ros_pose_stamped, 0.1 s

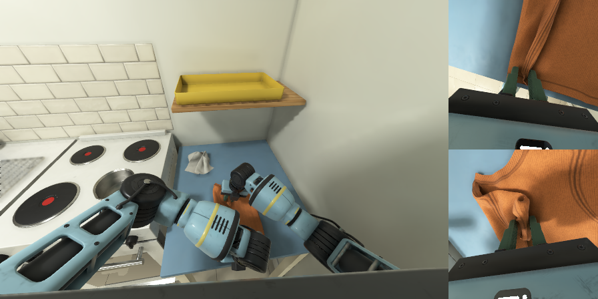R 488 -45 821, 13 22 -97, -5 -97 -23, 25. L 273 -21 822, 25 32 -91, 8 -95 -31, 21. Base. Head -3 40. Camera 101 -4 1449, 76 -4 -64, -5 -100 0
right_pose: {position: {x: 0.4883, y: -0.0451, z: 0.8206}, orientation: {x: -0.991, y: 0.031, z: -0.064, w: 0.112}}
right_gripper: {position: 0.0246}
left_pose: {position: {x: 0.2731, y: -0.0209, z: 0.8216}, orientation: {x: -0.978, y: -0.019, z: -0.133, w: 0.161}}
left_gripper: {position: 0.0206}
base: {forward: 0.0000, left: 0.0000, turn_left: 0.000}
head: {pan: -0.048, tilt: 0.700}

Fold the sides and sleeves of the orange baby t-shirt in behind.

right_pose: {position: {x: 0.4890, y: -0.0512, z: 0.8226}, orientation: {x: -0.991, y: 0.032, z: -0.063, w: 0.112}}
right_gripper: {position: 0.0307}
left_pose: {position: {x: 0.2738, y: -0.0259, z: 0.8216}, orientation: {x: -0.978, y: -0.019, z: -0.133, w: 0.161}}
left_gripper: {position: 0.0275}
base: {forward: -0.0001, left: 0.0000, turn_left: 0.000}
